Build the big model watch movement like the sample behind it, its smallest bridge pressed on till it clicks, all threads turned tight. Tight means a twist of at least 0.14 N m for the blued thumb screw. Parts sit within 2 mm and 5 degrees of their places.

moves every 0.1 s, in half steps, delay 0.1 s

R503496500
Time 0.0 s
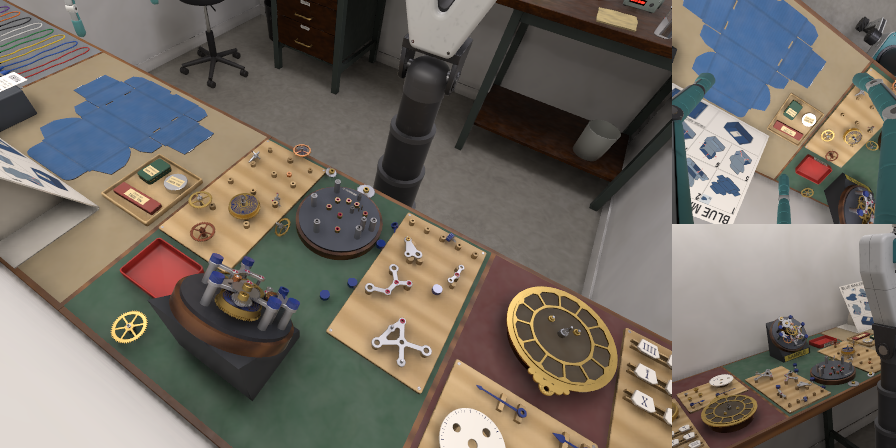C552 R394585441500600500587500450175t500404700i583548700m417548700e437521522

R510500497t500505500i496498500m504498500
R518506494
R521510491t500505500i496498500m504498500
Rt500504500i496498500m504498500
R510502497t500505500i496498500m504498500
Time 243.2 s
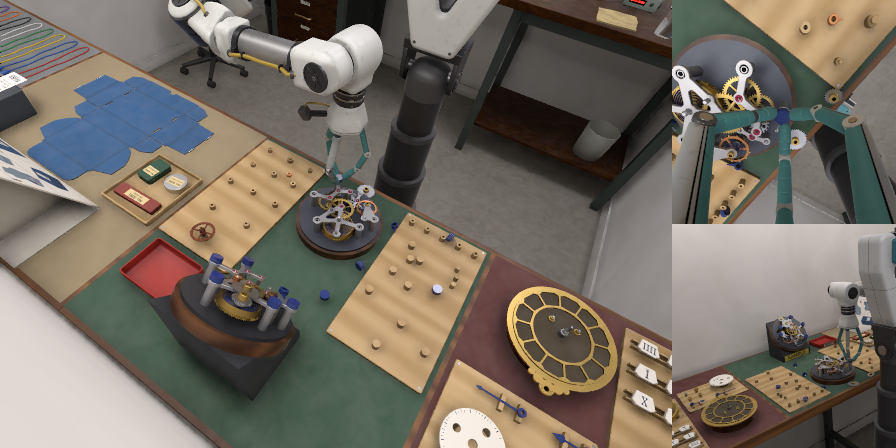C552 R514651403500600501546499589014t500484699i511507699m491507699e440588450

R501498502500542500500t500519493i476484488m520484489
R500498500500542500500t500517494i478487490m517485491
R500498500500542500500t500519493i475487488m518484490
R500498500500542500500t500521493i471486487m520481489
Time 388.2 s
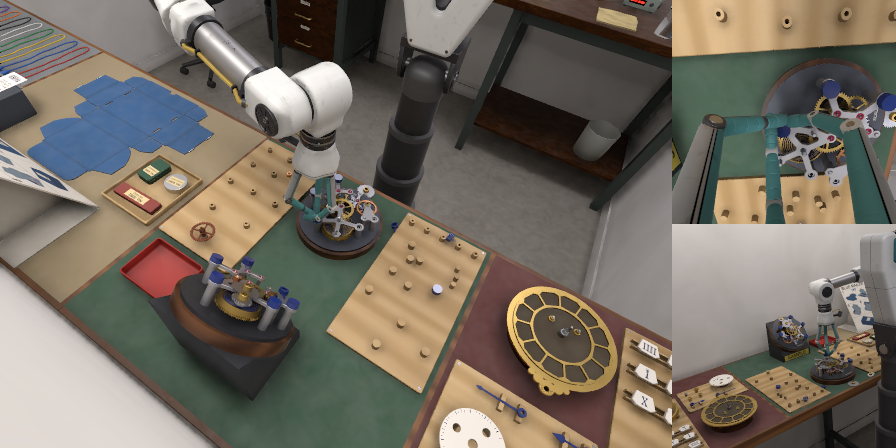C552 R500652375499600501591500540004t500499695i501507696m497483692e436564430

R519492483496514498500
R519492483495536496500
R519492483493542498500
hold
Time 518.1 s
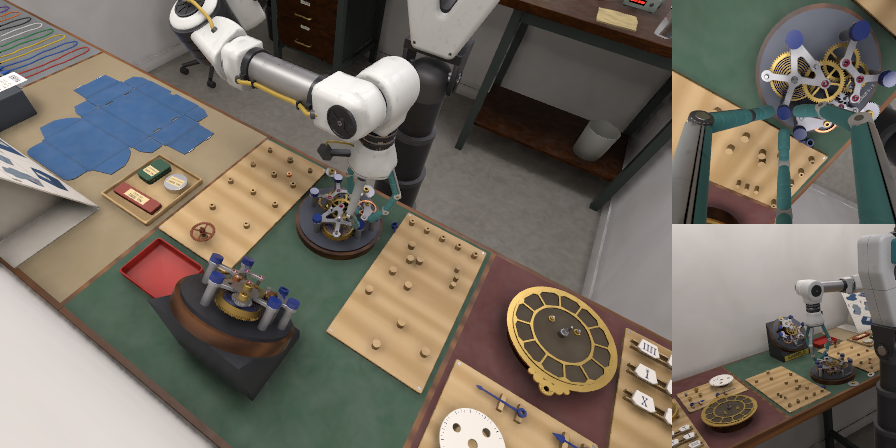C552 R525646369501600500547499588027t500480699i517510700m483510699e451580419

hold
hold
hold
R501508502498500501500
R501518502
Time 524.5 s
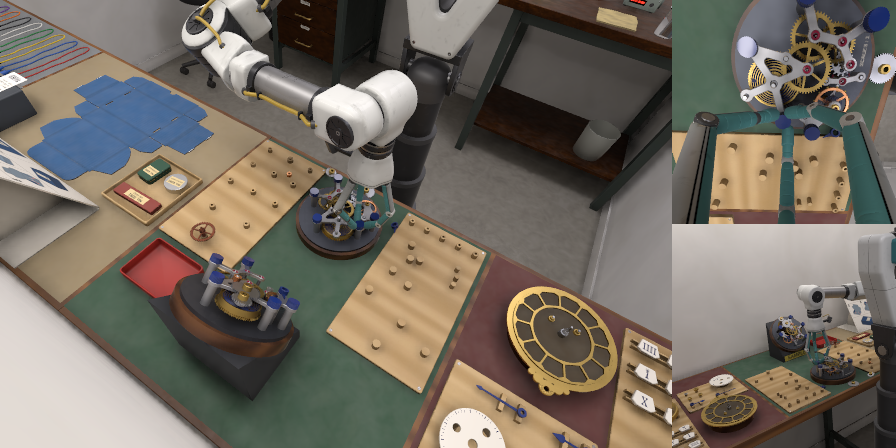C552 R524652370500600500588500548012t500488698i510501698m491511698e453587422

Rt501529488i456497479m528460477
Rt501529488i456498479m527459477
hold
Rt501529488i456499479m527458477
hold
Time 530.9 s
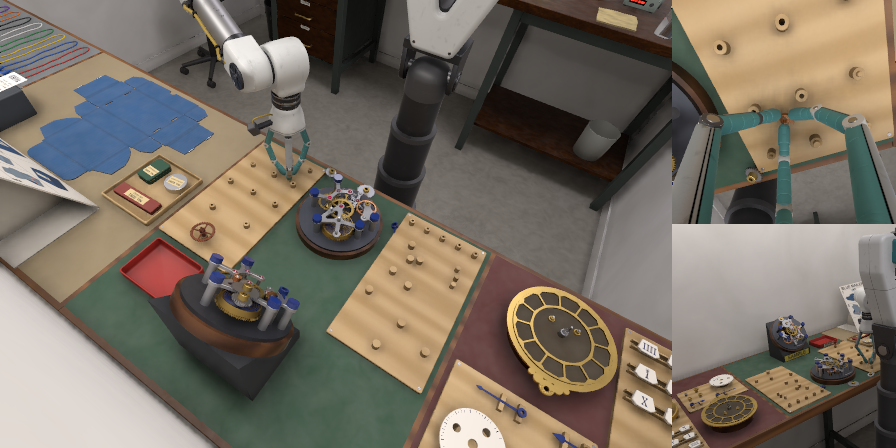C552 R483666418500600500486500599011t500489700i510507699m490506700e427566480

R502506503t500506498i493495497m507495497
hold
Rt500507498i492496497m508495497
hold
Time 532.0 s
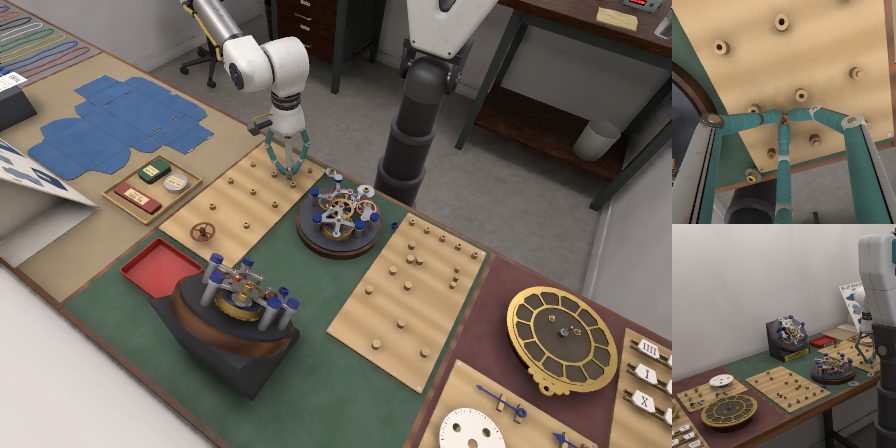C552 R483666418500600500486500599009t500491699i509506699m490506699e427566481

R513466487500470500500t500506498
R515462481500452500500i493495498
R522460473500432500500
R526458468500416500500
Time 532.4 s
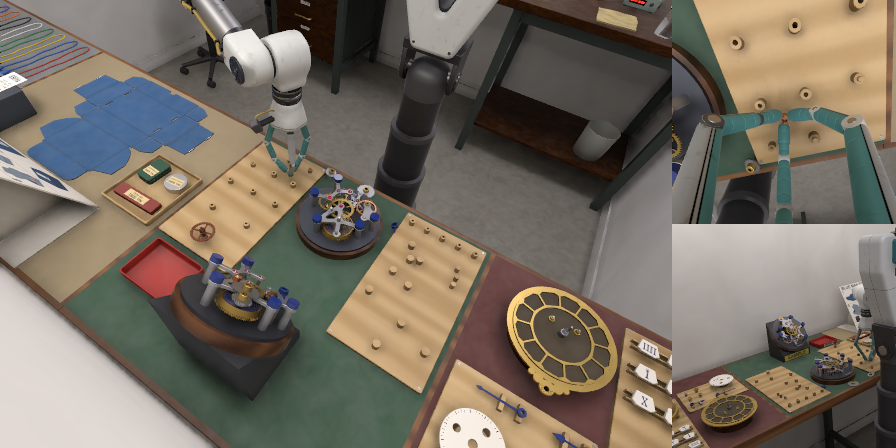C552 R484661416501600500474500596009t500491699i509506699m490506699e426565479

R531456461500404500500
R534454459500396500500e497484440
R536454455500392500500e499484433
R538454451500388500500
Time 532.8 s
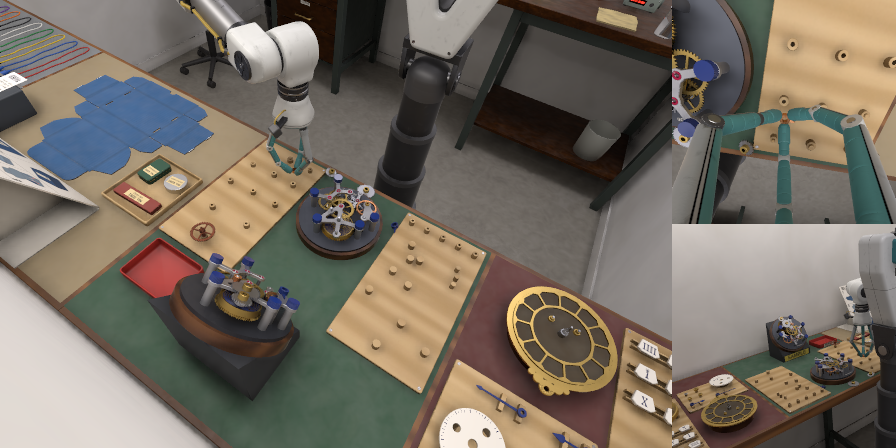C552 R488655411501600500432500573009t500491699i510506700m490506699e426564471

R541460448500388500500
R541466446500388500500
R543474444500388500500
R543480442499388498500
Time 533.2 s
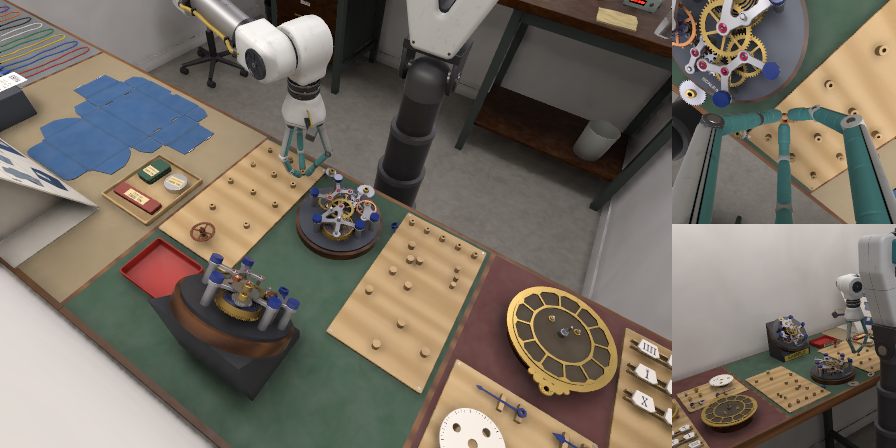C552 R494649403501600501402500522009t500491699i510506700m490506699e426563458

R545486443499386498500
R545492440499386498500
R545496440497388500500e523486425
R545500440497390500500
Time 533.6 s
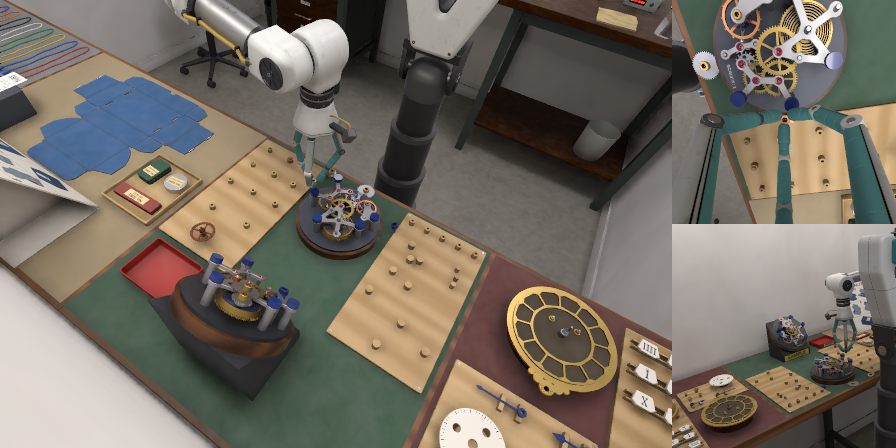C552 R500646394501600501408501462009t500491699i510506700m490506699e429562445

R541504446497398500500
R538506451499406498500i492496497m507496498
R534508459499418498500
R527510467500430500500
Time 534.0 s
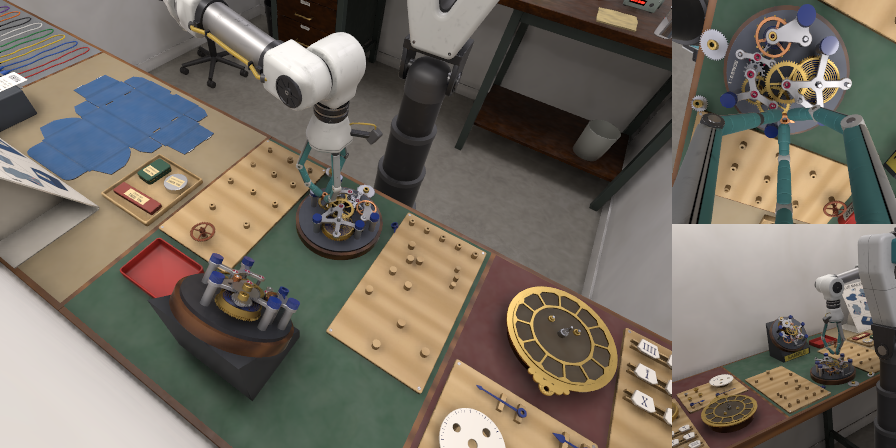C552 R506647385501600500442501418009t500491699i510506700m490506699e434560433

R519508478498452501500
R511504489
hold
hold
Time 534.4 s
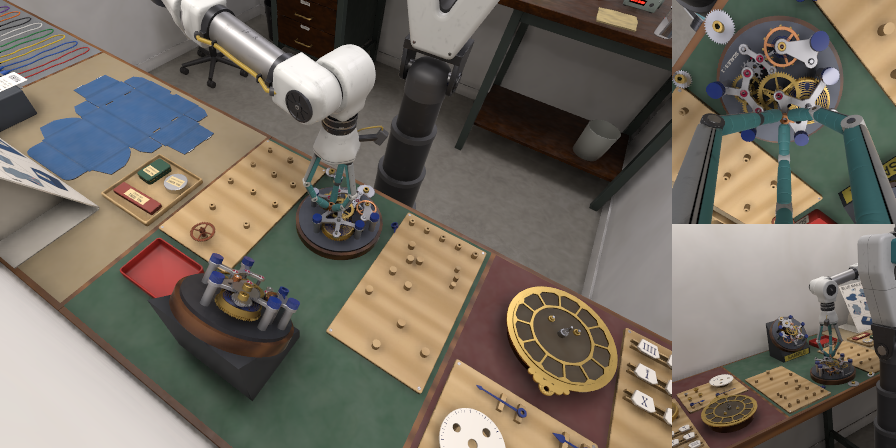C552 R509649380501600500470501405009t500491699i509506700m490506700e436560428

hold
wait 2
R504500502496498501500
R504502502494496502500
R505504504m508496497
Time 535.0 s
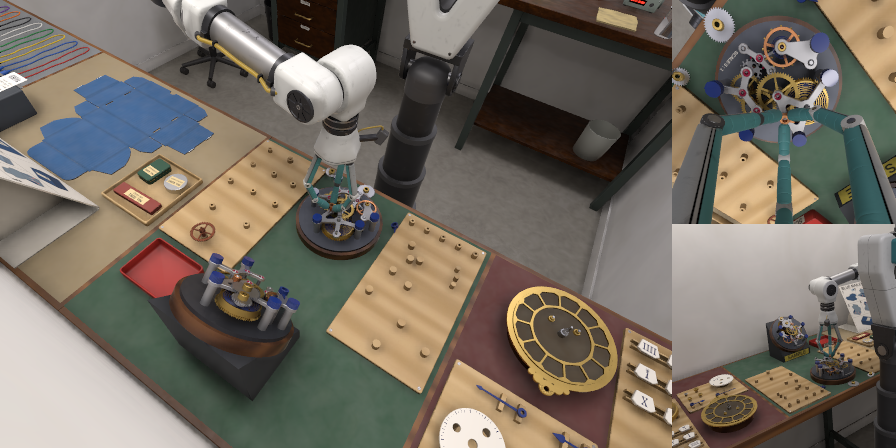C552 R510649380501600500471500404009t500491699i509506700m490506700e436560427

R504504502
R504506502
R503506500
R503506500
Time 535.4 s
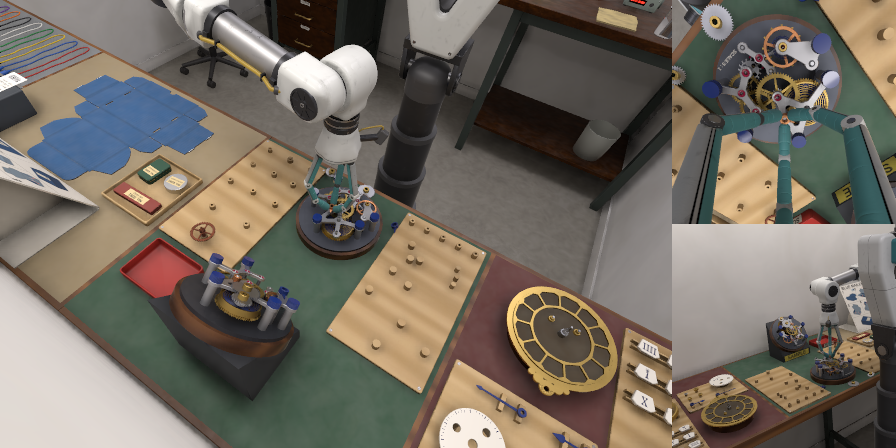C552 R510650380500600497473497404009t500491699i509506700m490506700e436560428

R503506500
R503506500
R503506500
hold
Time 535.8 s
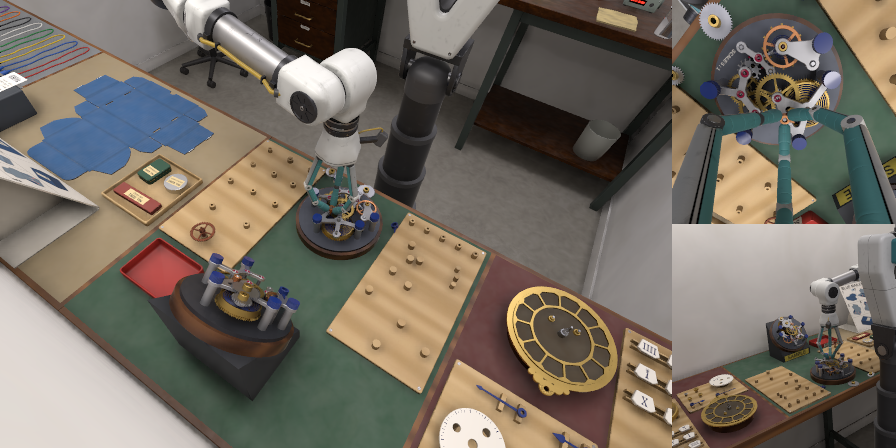C552 R510651380500600497473498404009t500491699i509506700m490506700e436561428

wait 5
R503500500
hold
hold
Rt500502499i496497498m504498498
Rt500499500i500500501m500500501
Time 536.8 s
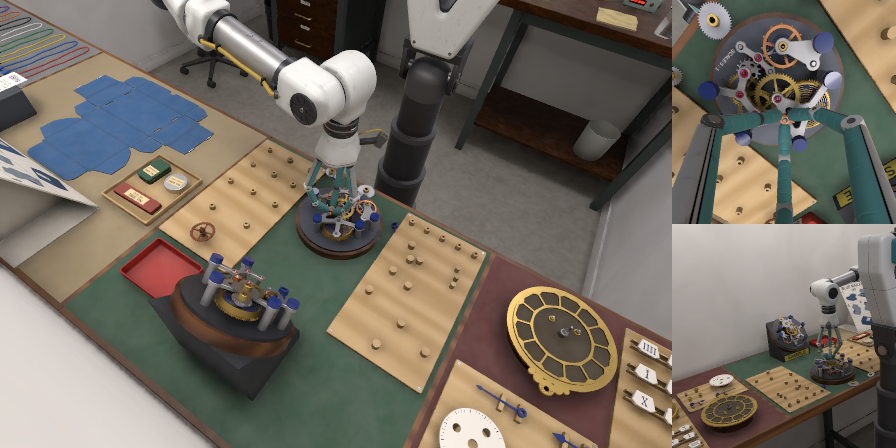C552 R510651380500600497473498404009t500491699i509506700m490506699e437561428

Ri501501500m499501500
Rt500498500i501501500m498501500
Rt500498500i502501499
Rt500497500i503501500m497502500
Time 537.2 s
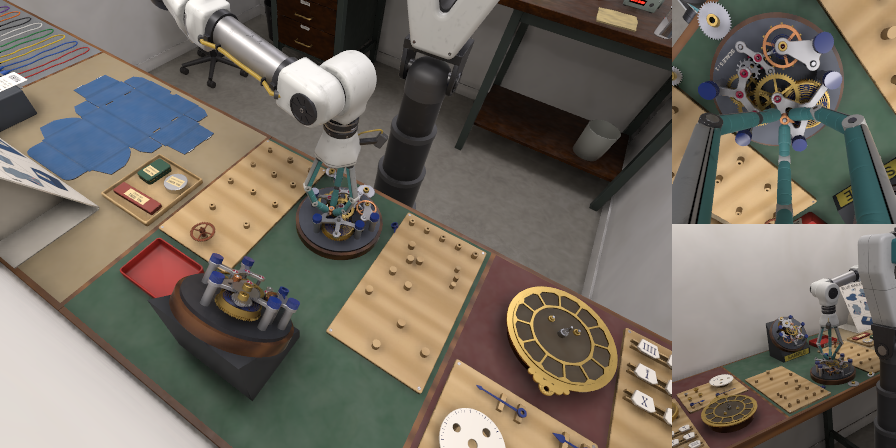C552 R510652380500600497473497404012t500489699i511507700m489507699e437561428

Rt500497500m496502501
Ri501501500m495503501
hold
hold
R504490505500502500500m497502501
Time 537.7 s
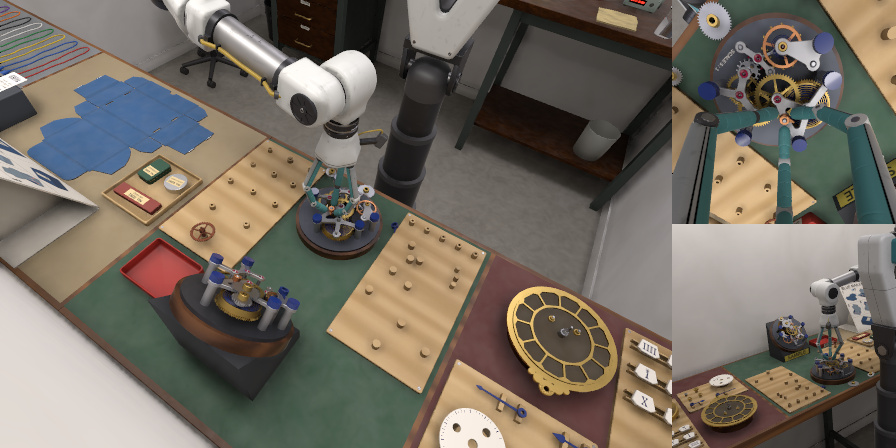C552 R510652380500600497473497404018t500485699i513508699m486509699e437561428

R507474510500504500500
R518460524500510500500t500497500i502501500m497501500
R537454545500514500500m500499500
R555464569503520500500
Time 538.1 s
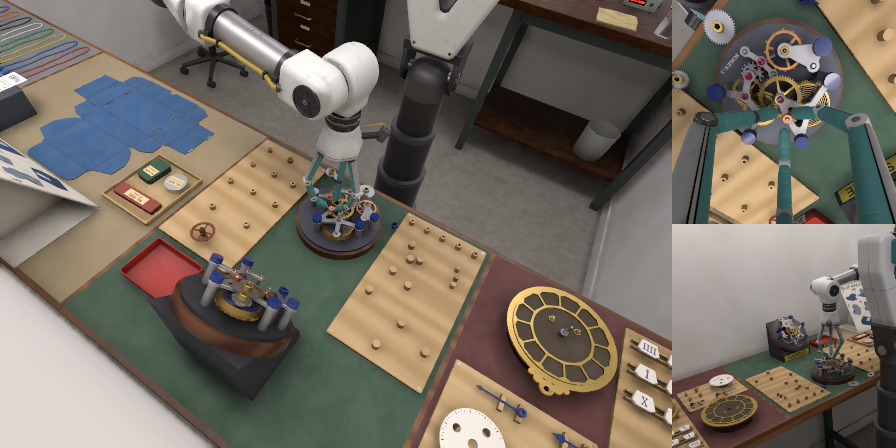C552 R511648382500600497470497405023t500484699i514509700m483510700e436560428

R570482588503526500500i501500500
R574510597503528500500
R575538598503530500500
R569558590502528499500
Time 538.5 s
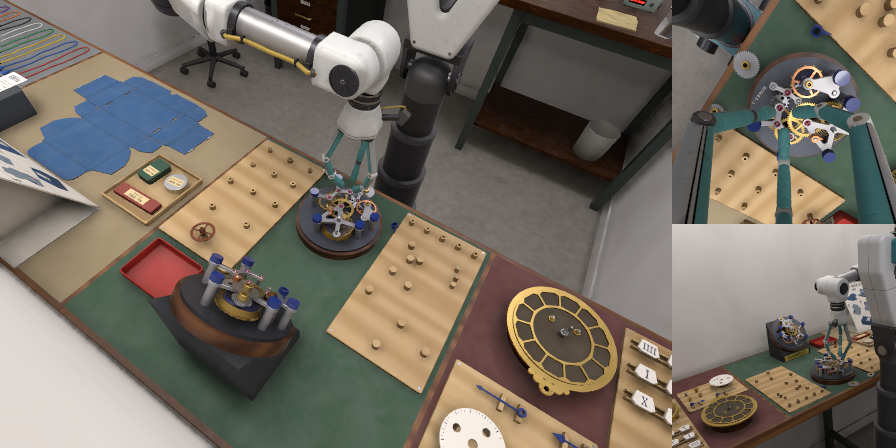C552 R521646395500600498458498409023t500482699i515509700m484509700e438562426

R561570577502528499500
R549568561502524499500
R538558546503520500500
R527540532
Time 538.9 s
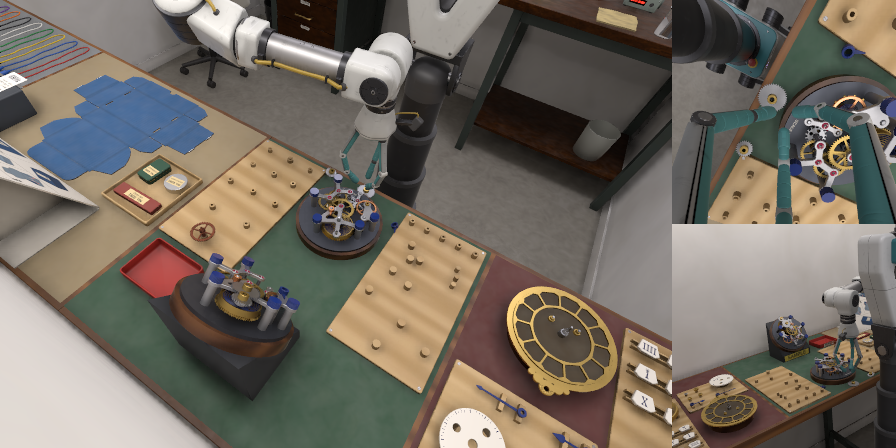C552 R530657406500600499445499416023t500482699i515509700m484509700e443573424

R516522518
R509510508
R504504505500502500500
hold
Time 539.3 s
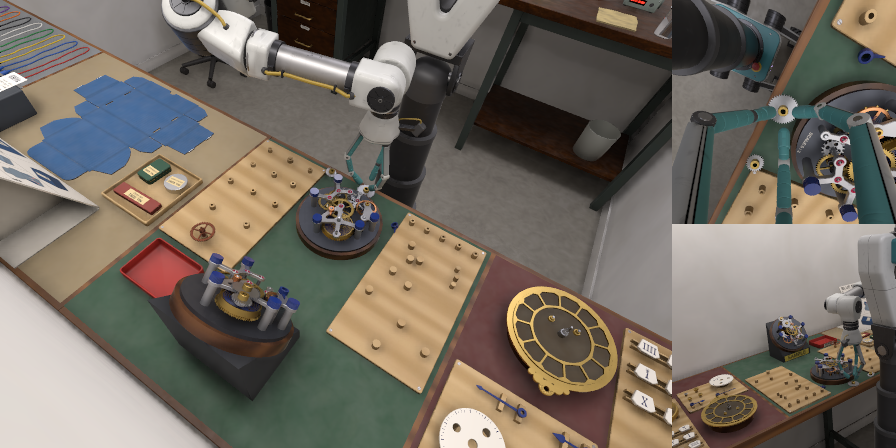C552 R532661409499600500442500419023t500482699i515509700m484509700e446578425

hold
R503498500
R503502500
R503510500
R504520502
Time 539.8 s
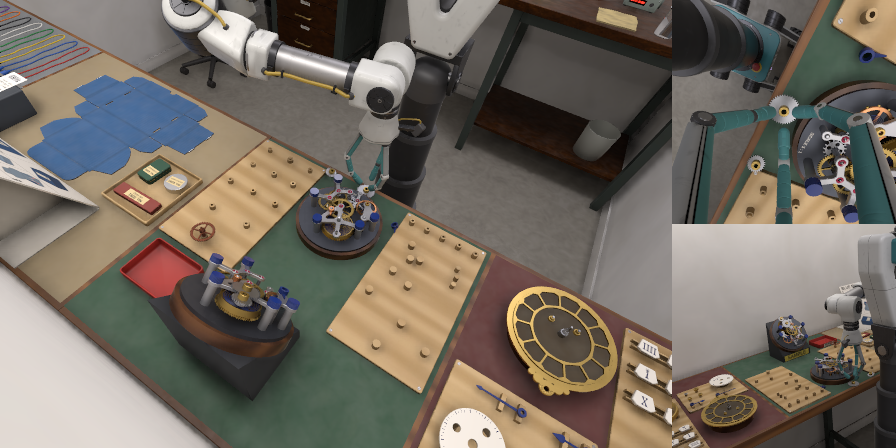C552 R532661410500600500441500419023t500482699i515509700m484509700e446579425

R504526502
R503526500
R503524500
R503520500
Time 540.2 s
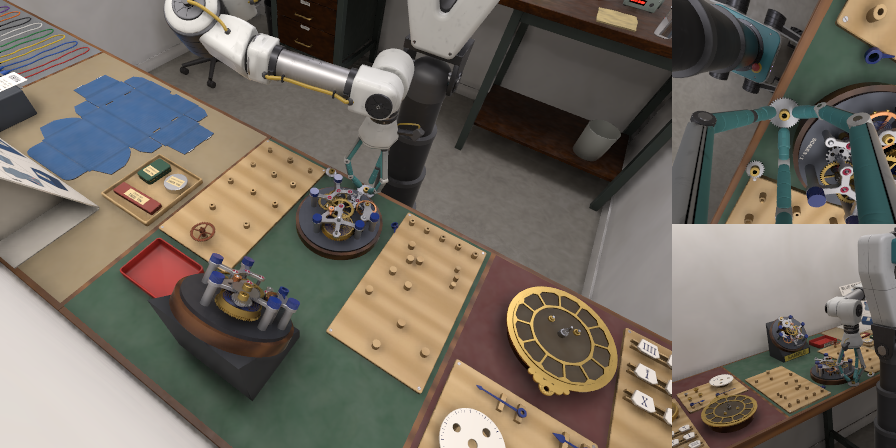C552 R532665410500600500441500419023t500482699i515509700m484509700e446580426

R503518500
R503512500
hold
Rt500502500i498499500m503499500
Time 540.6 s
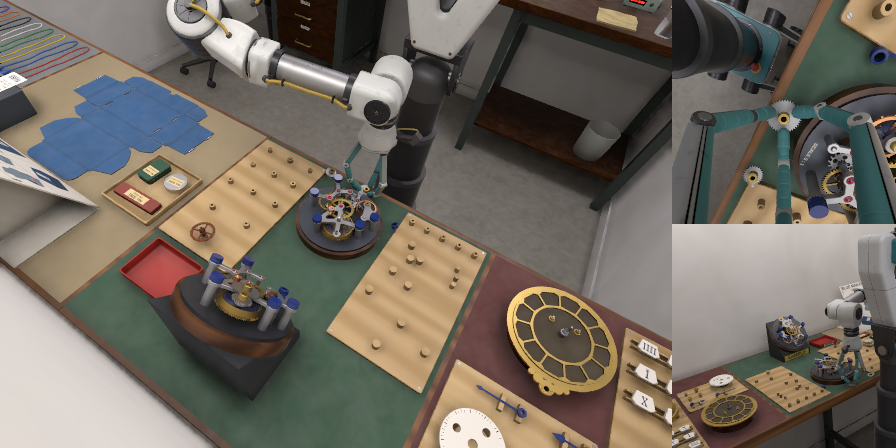C552 R532667410500600500441500419023t500482699i515509699m484509699e447581426

Rt500504500i497498500m504498500
hold
Rt500504500i497498500m504498500
Rt500504500i497498500m503498500
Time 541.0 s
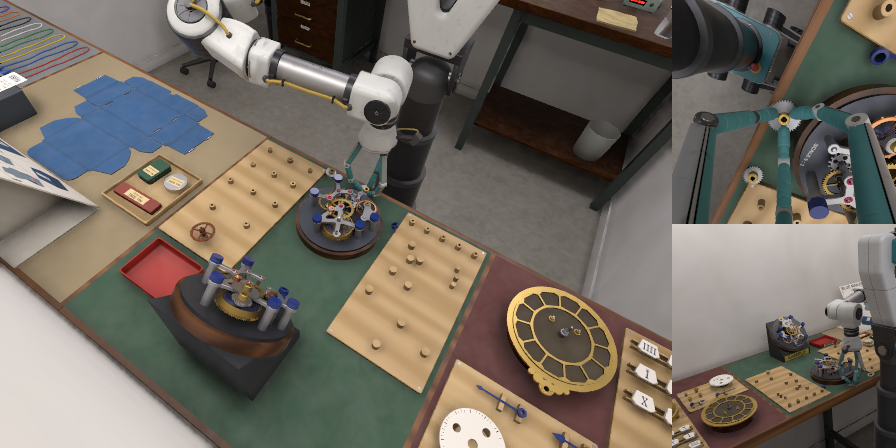C552 R532667410500600500441500419017t500486699i513508699m487508699e447581426

Ri497498501m503498501
Rt500504501i497498501m503498501
Rt500499500i501500500m500500501
Rt500504498i495497498m505498498
Rt500506498i493496497m508496497
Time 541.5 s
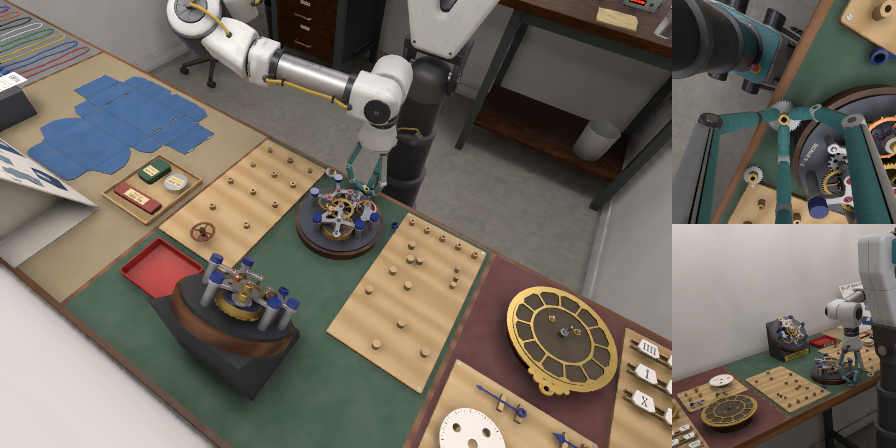C552 R532667410500600500441500419013t500488699i511506699m488506699e447581426

Rt500506498
Rm506497498
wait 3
R501502502
R501500502
R501496502
R503482500
R503466500
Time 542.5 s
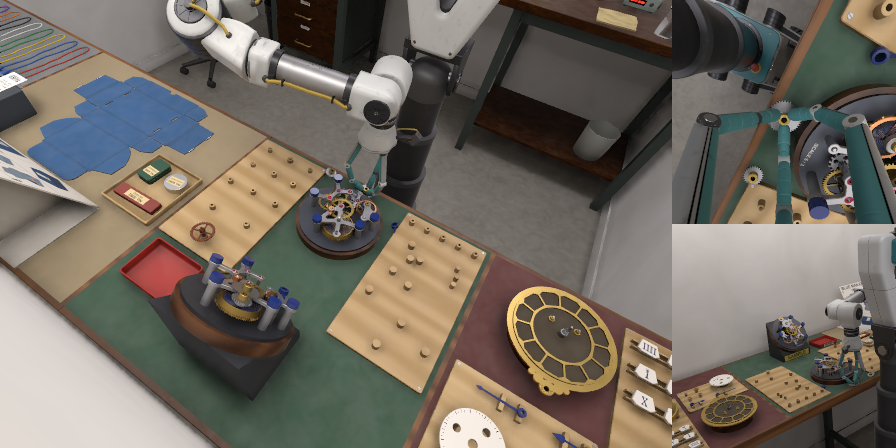C552 R532667410500600500441500419011t500489699i510506699m489506699e446581426

R502442496
R498424491
R486414468500506500500
R473414442500512500500
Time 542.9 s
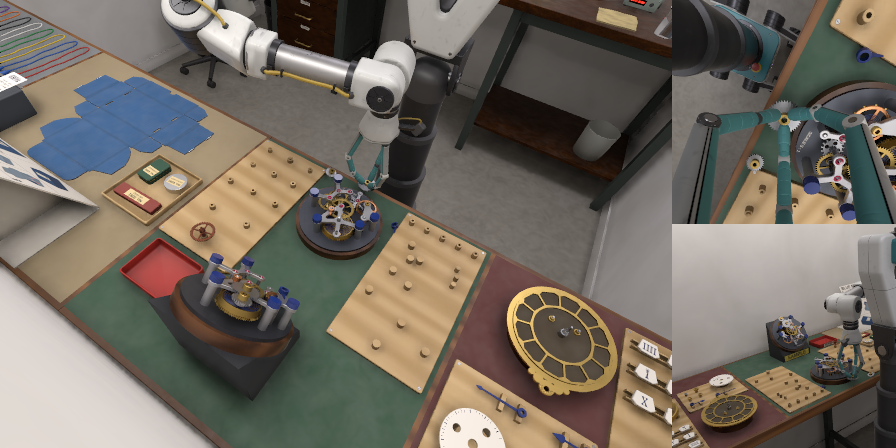C552 R532658409500600500441500419011t500489699i510506699m489506699e446578425

R459426413500518500500
R450444395500520500500
R444464384500520500500
R443478383500520500500
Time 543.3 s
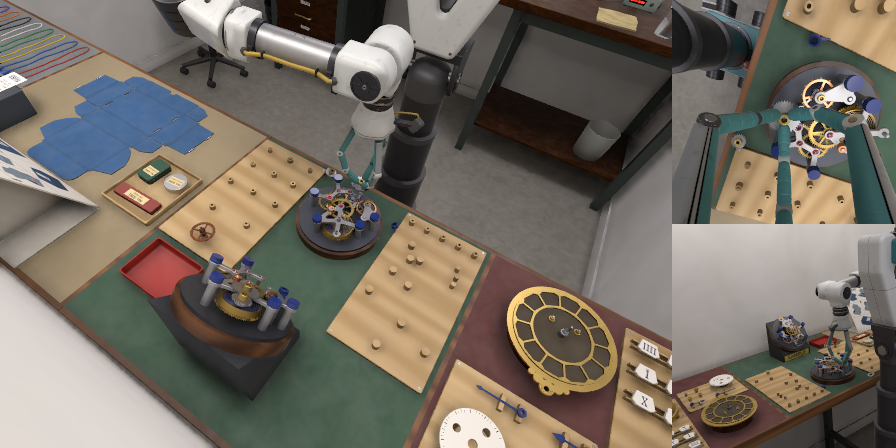C552 R525648396500600500434500425011t500489699i510506699m489506699e442570424

R447492392500518500500
R454500404500516500500
R464508424500512500500
R473512442498510501500
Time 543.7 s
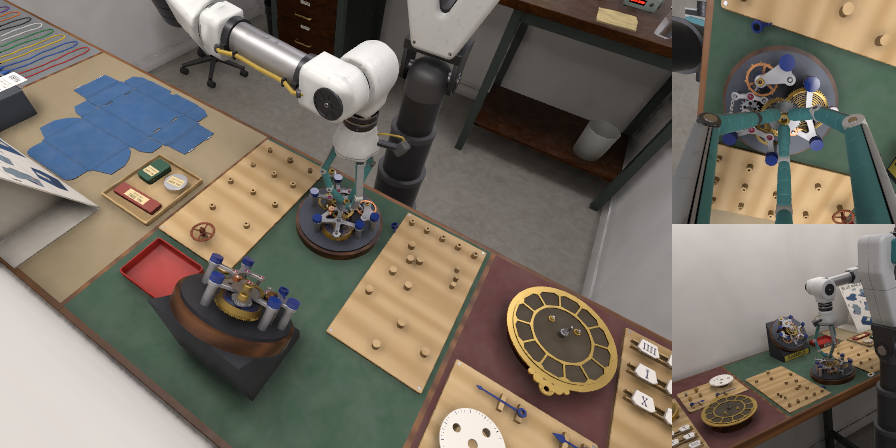C552 R517647379500600501427501431011t500489699i510506699m489506699e441566423

R485510464
hold
Rt500504499m506495498
hold
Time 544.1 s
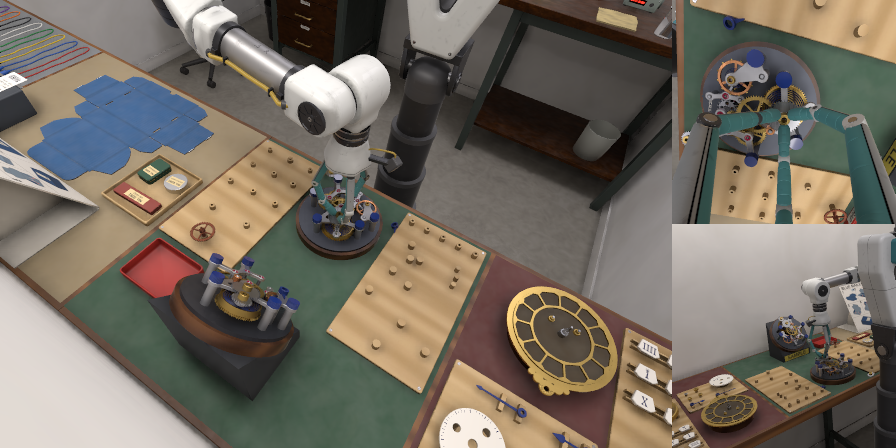C552 R514648373500600500425500434011t500489699i510506699m489506699e441566422

hold
hold
R504500502498500501500
R504500502496500501500
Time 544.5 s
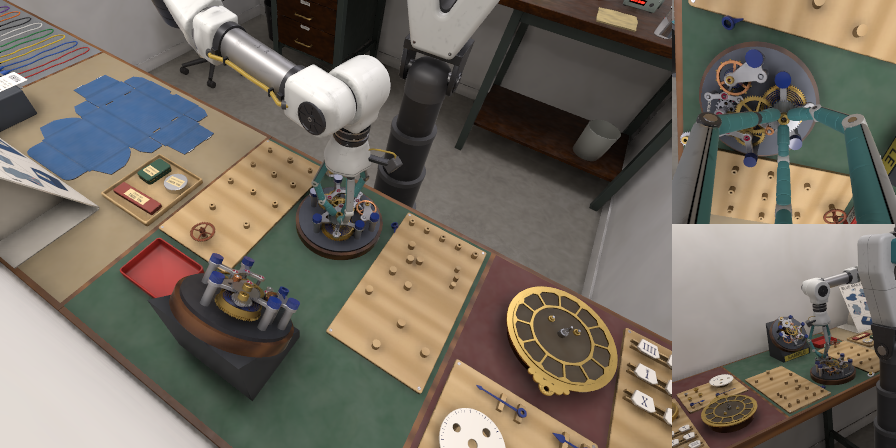C552 R514648373500600500425500434011t500488699i510506699m489505699e441566422

R504502502
R503504500
R503506500
R503506500
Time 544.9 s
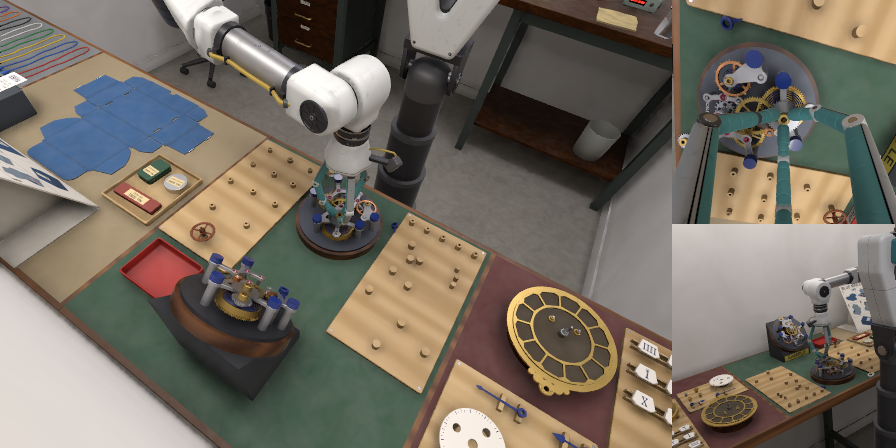C552 R514649373500600498425499434011t500488699i510506699m489505699e441566423

R503506500
R503506500
R503506500
R503506500m507497498
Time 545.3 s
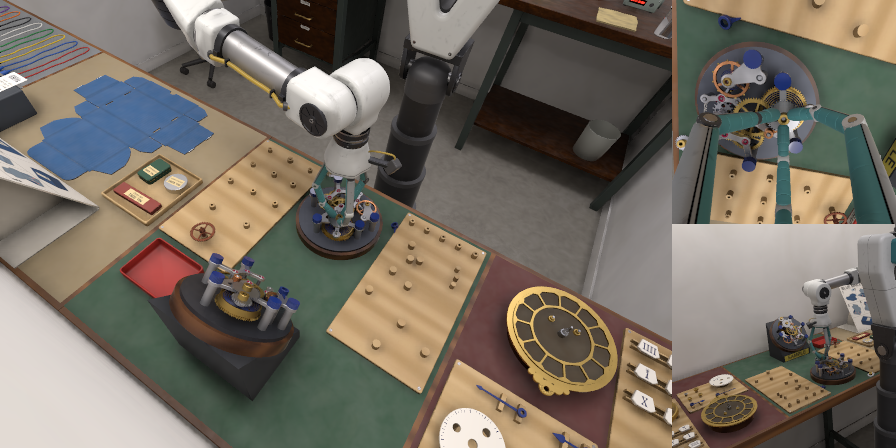C552 R514650373500600498425499434011t500488699i510506699m489505699e441567423

hold
hold
R503498500
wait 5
Rt500503500i496498499m504498499
Rt500501500i499500500m501500500
Rt500499500i501500500m499500500
Rt500498500i501501500m499501500
